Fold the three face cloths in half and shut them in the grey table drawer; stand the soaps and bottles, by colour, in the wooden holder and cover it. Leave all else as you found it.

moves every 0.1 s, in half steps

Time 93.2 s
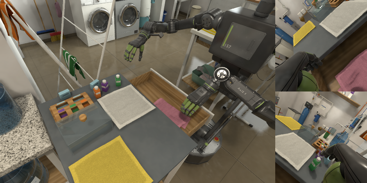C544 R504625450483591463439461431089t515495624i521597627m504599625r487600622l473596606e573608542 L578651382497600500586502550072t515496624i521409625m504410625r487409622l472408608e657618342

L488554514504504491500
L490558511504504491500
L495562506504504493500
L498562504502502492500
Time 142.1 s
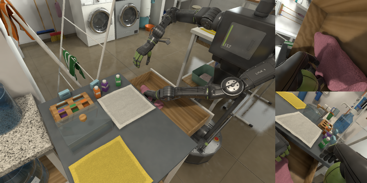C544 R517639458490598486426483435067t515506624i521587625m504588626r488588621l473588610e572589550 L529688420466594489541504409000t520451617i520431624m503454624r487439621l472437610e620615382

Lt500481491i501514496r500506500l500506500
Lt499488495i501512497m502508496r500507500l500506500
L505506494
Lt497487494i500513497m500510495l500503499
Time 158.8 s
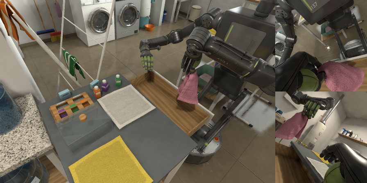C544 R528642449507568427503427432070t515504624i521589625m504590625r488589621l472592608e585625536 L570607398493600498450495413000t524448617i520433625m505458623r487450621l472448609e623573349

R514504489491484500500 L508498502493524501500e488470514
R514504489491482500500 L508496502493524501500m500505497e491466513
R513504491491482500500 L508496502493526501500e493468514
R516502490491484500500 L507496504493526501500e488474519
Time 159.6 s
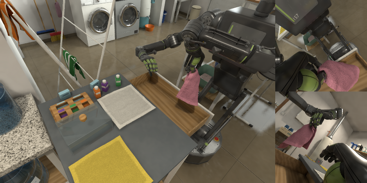C544 R534644445526557422518418445070t515504624i521589625m504590625r488589621l472592608e580629527 L572606399490599492423487438000t524447617i520433625m505461621r487450621l472448609e620562354

L503498499499502502500
hold
hold
hold
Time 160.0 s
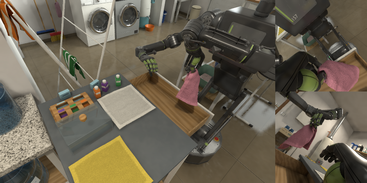C544 R534644445526557422518418446070t515504624i521589625m504590625r488589621l472592608e580629527 L572606399489599491422486439000t524447617i520433625m505461621r487450621l472448609e620562354

hold
hold
hold
hold
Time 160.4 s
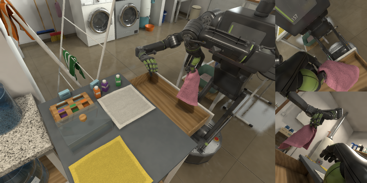C544 R534644445526557422518418445070t515504624i521589625m504590625r488589621l472592608e580629527 L572606399489599491423486438000t524447617i520433625m505461621r487450621l472448609e620562354

hold
hold
hold
R504496497 L504498502500506500500
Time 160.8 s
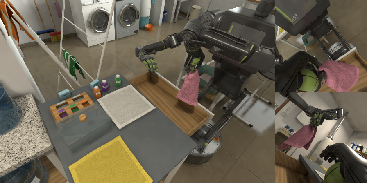C544 R534644445526557422518418445070t515504624i521589625m504590625r488589621l472592608e580629527 L572606399489599491423486438000t524447617i520433625m505461621r487450621l472448609e620562354

R504496496497498501500 L505498503500512500500e492490512
R505494494 L504498504497518501500e496480513
R505492494498500499500 L504496504496524503500e494474517
R505490494496500498500 L504496504496526503500
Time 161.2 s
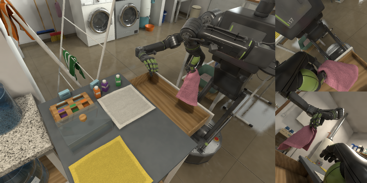C544 R535643444527556422518417447070t515504624i521589625m504590625r488589621l472592608e580630527 L572606400487599492415485449000t524447617i520433625m505461621r487450621l472448609e619558356

R506490492 L504498504497526501500
R506490492498498499500 L504498504497526501500
R506492492498498499500 L504498504497526501500
R506492492496500500500 L504498504495526502500
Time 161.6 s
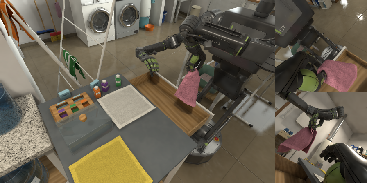C544 R536641442528554421518416449070t515504624i521589625m504590625r488589621l472592608e580630526 L572606401485599492407483467000t525447617i520433625m505462621r487450621l472448609e617558359

R506490492496500500500 L504498504495526502500e491490518
R505490494496498498500 L504498504497526501500t495486492e496478516
R506490492 L504498504497526501500e495472520
R506492492498500499500 L504498504496526503500
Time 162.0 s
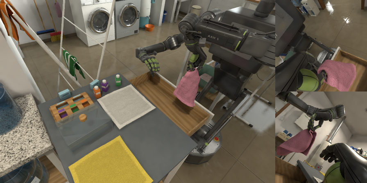C544 R536640440529552420518415451070t515504624i521589625m504590625r488589621l472592608e580631524 L573606402482598493403482486000t525446617i519433625m505462621r487450621l472448609e616554362

R506492492496500500500 L504498504496526503500
R506490492 L504498504497526501500
R504490491496498498500 L504496504497526501500m500501499
R504490491 L504496504496526503500
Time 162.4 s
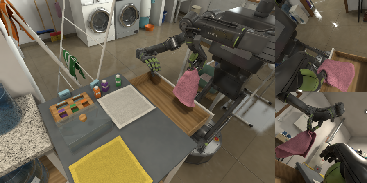C544 R537638438530550419517413453070t515504624i521589625m504590625r488589621l472592608e580632523 L573606403480598495402480506000t525446617i519432625m505462621r487450621l472448609e615553364

R505492494498500499500 L504498504495526502500e496492513
R508492493497500501500 L504498504496526500500
R506492492496500500500 L504498504497526501500
R505492494 L504498502499520502500
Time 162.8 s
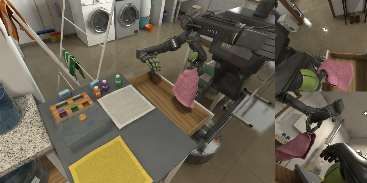C544 R538637437531548418517412456070t515504624i521589625m504590625r488589621l472592608e580633522 L573606404478598496406480526000t525446617i519432625m505462621r487450621l472448609e615552366

R504494496498498499500 L504498502499514502500
L504498500497508501500
R503498499500500500500
L502498501500500500500
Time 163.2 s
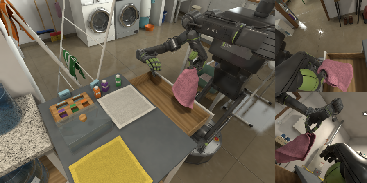C544 R538636436532547417517412456070t515504624i521589625m504590625r488589621l472592608e580633522 L573606404477597497408480533000t525446617i519432625m505462621r487450621l472448609e615551366

hold
L504498500
hold
hold
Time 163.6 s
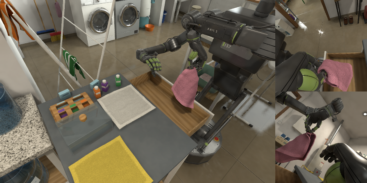C544 R538637436531547417517412456070t515504624i521589625m504590625r488589621l472592608e580633522 L573606404478597497408480532000t525446617i519432625m505462621r487450621l472448609e615551366

hold
hold
hold
hold
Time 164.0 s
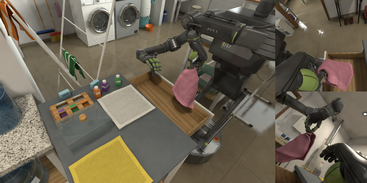C544 R538637436531547417517412456070t515504624i521589625m504590625r488589621l472592608e580633522 L573606404478597497408480532000t525446617i519432625m505462621r487450621l472448609e615551366

hold
hold
hold
hold
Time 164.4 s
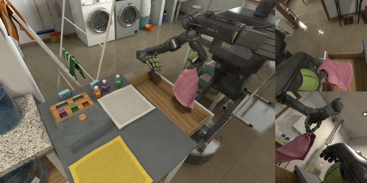C544 R538637436531547417517412456070t515504624i521589625m504590625r488589621l472592608e580633522 L573606404478597497408480532000t525446617i519432625m505462621r487450621l472448609e615551366

hold
hold
hold
L503494499500486500500e500494504
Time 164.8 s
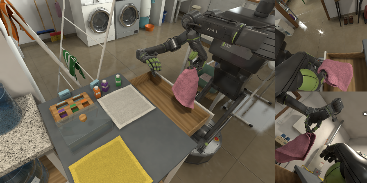C544 R538637436531547417517412456070t515504624i521589625m504590625r488589621l472592608e580633522 L573606404478597497408480532000t525446617i519432625m505462621r487450621l472448609e615551366

L504490497501470498500
L504488497501464498500
L502490496503464499500
L502490496503464499500
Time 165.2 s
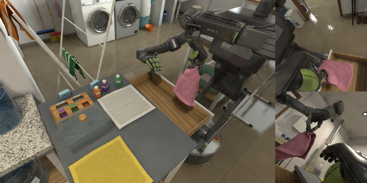C544 R538637436531547417517412456070t515504624i521589625m504590625r488589621l472592608e580633522 L573604404480598493402481509000t525446617i520432625m505461621r487450621l472448609e615551366

L502490496501464498500
L502490496501464498500e500496500
L502490496502464496500e504496497
L503490495501464498500e503498495
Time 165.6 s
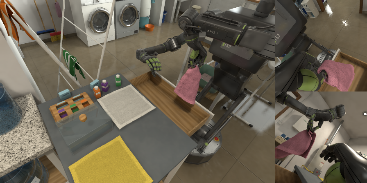C544 R538637436531547417517412456070t515504624i521589625m504590625r488589621l472592608e580633522 L573603403485598488403483482000t525446617i520432625m505461621r487450621l472448609e616551365

L503490495501466498500e504502493
L501490494503466499500e504500493
L500490496503464499500
L501490494501464498500
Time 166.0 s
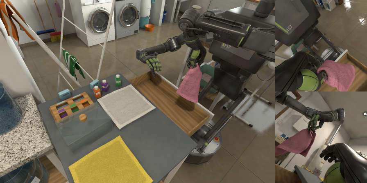C544 R538637436531547417517412456070t515504624i521589625m504590625r488589621l472592608e580633522 L573601402489598486410484460000t525446617i520432625m505460621r487450621l472448609e617551362

L501490494501464498500
L501492494503464499500
L501492494503464499500
L501492494504464497500m500503498e509494487
